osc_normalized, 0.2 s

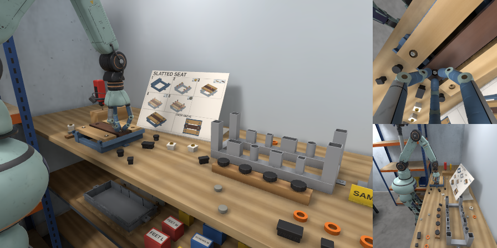R 386 13 74, -1 0 -100, 97 25 -1, 15, tips 0 -16 147, 13 8 146, -14 8 146. Base. Camera -114 -726 354, 74 60 -30, 62 -78 -2

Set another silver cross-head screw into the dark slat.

[0.001, 0.046, 0.072, 0.000, 0.000, 0.000, 0.78, 0.000, 0.000, 0.000, 0.000, 0.000, 0.000, 0.000, 0.000, 0.000, 0.000, 0.000, 0.000]
